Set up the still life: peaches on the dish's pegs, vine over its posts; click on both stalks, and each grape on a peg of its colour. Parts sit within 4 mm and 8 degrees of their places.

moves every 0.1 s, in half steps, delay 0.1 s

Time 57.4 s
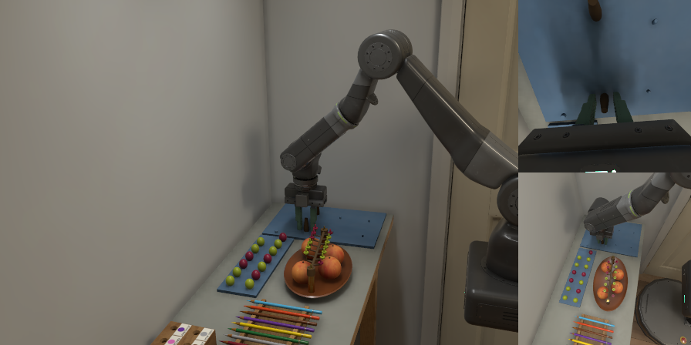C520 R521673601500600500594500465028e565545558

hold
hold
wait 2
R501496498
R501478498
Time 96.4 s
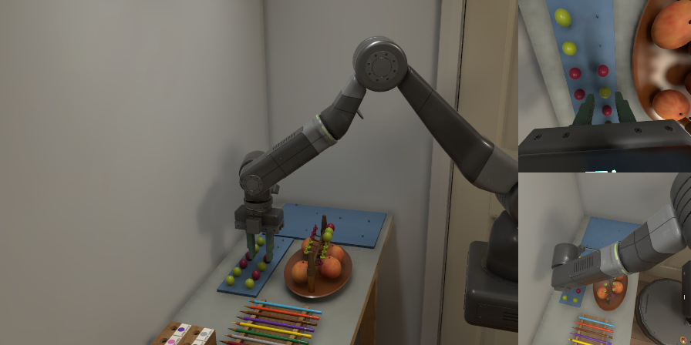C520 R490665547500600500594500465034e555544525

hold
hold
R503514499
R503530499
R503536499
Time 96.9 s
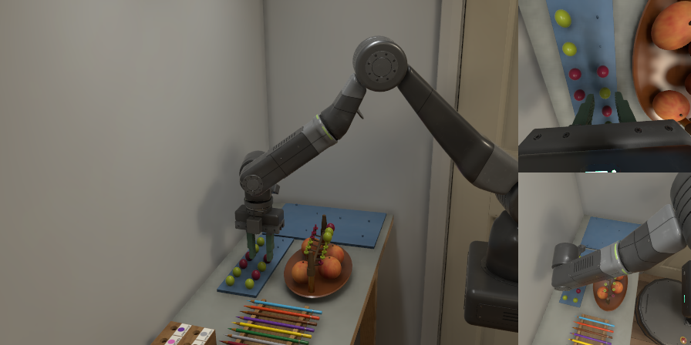C520 R490666548499600500594501465034e555545525

R502528501
R502516501
hold
hold
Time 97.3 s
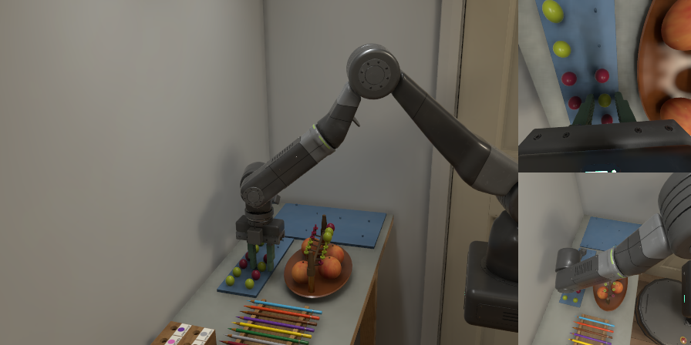C520 R490672548500600500594500465034e552548525

R503498499500500500466
hold
hold
hold
hold
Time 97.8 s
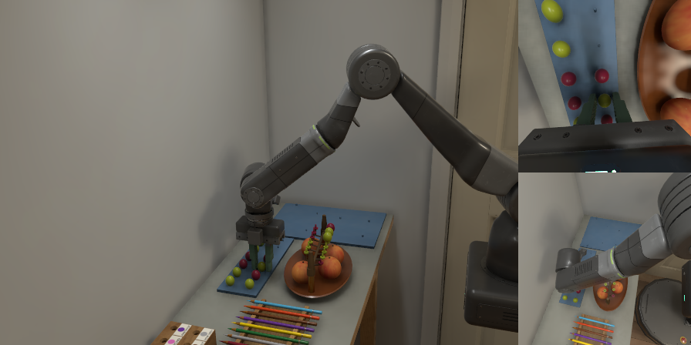C520 R490672548500600500594500465021e552548525

hold
R500494500
R500480500
R503460499
R508434498500498500500
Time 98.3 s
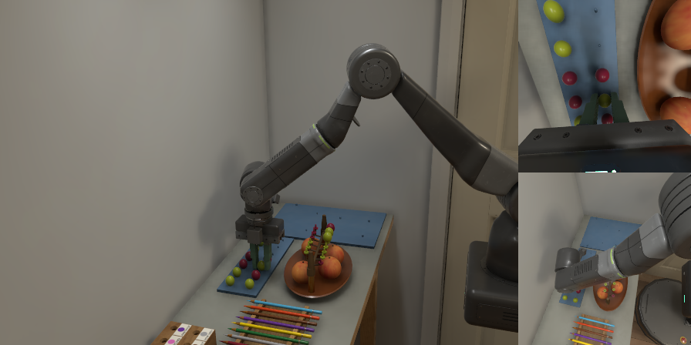C520 R490671548500600500594500465020e553547525

R516416499500496500500
R528410498500496500500
R543414498498496499500
R561430493498494499500
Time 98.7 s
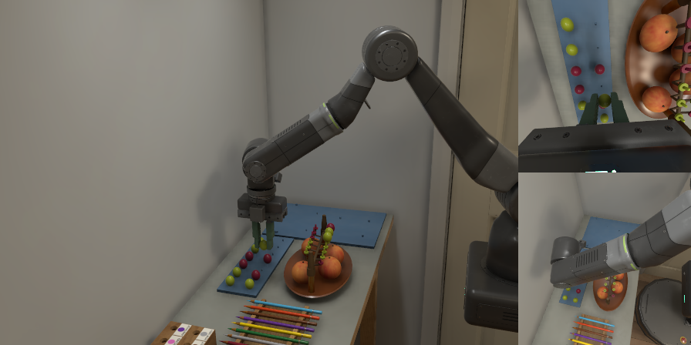C520 R493655547499600500594501467020e561538524

R576448492500494500500
R592470490500494500500
R599488490501494498500
R596498491501494498500
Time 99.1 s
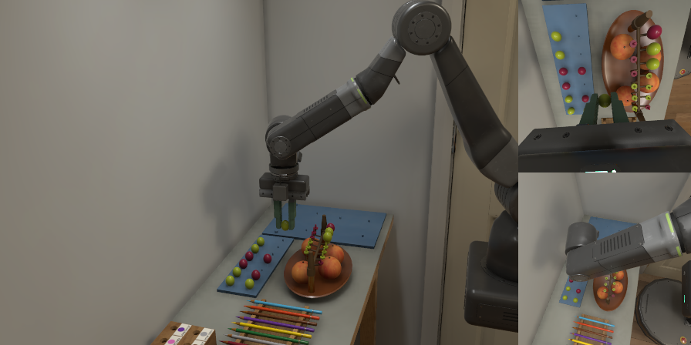C520 R508643546499600500596501471020e576526523

R587502490
R566512492498498499500
R545526495498498499500
R526534498500498500500
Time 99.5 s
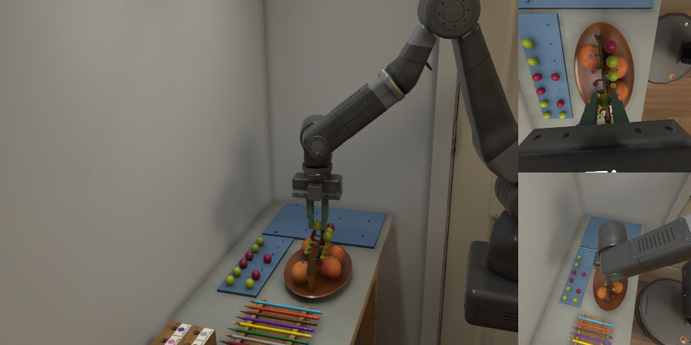C520 R526644544500600500597500474020e587520522

R513534499
R506522499
hold
hold
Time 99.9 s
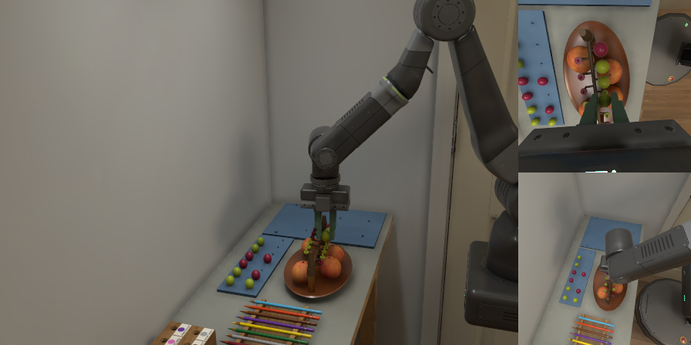C520 R529651543500600500597500475020e584521522

hold
R502502501
R503508499
R503512499
R501512498
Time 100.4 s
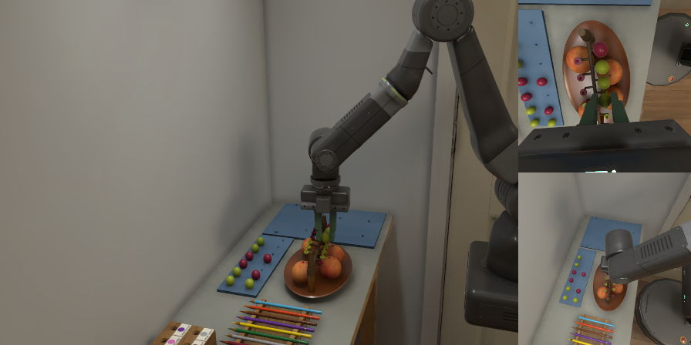C520 R529652543500600500597500475020e584521522

R502514501
R503514499
R503516499
R503520499
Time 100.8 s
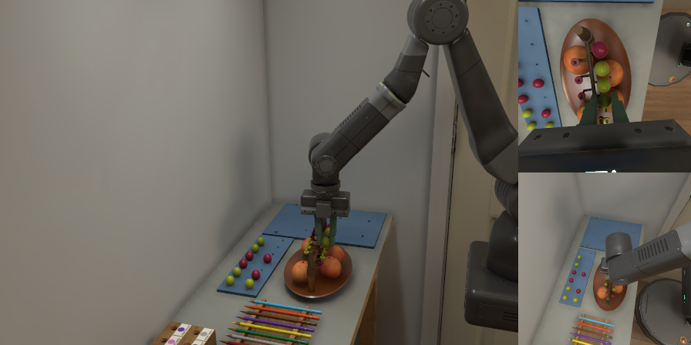C520 R529655543500600500597500475020e582522522

R500520500
R500520500
hold
hold
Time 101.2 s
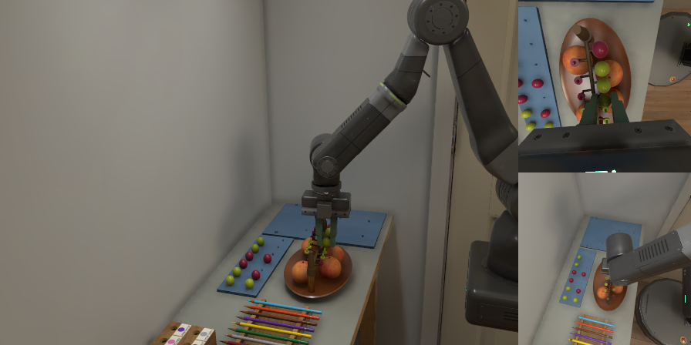C520 R529655543499600500597501475021e581523522

R500508500
R500500500500500500510
R500498500500500500507
hold
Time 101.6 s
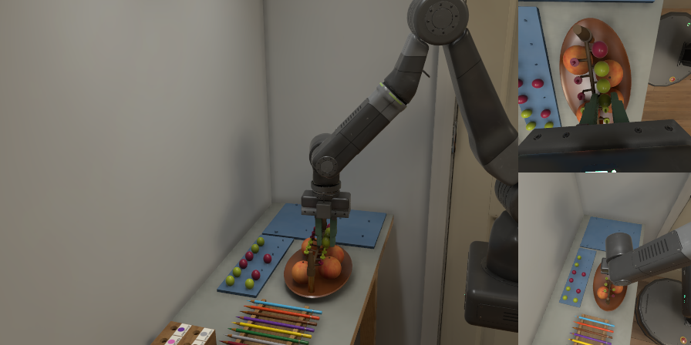C520 R529655543500600500597500475020e582523522

hold
R503494499
R503478499
R500460500
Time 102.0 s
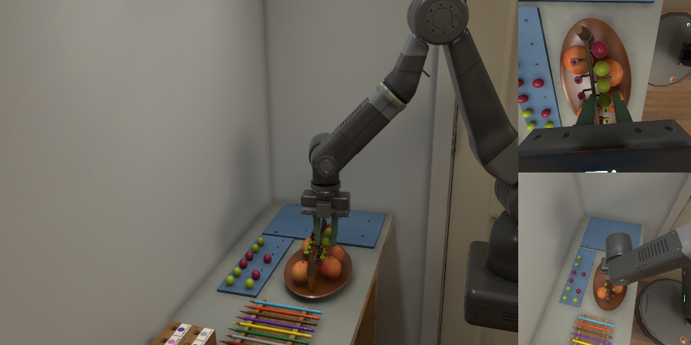C520 R529654543500600500597500475028e582523522

R496444499
R491438496500502500500
R472450491
R453468484500502500507
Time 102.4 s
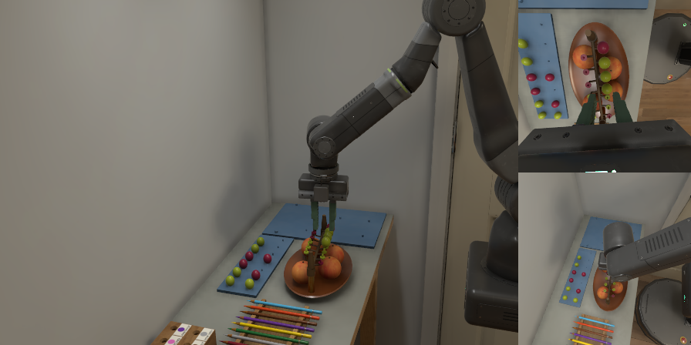C520 R527643543500600500597500474028e589519522

R431486477500504500500
R416496471500506500500
R405502469
R403504467500506500500
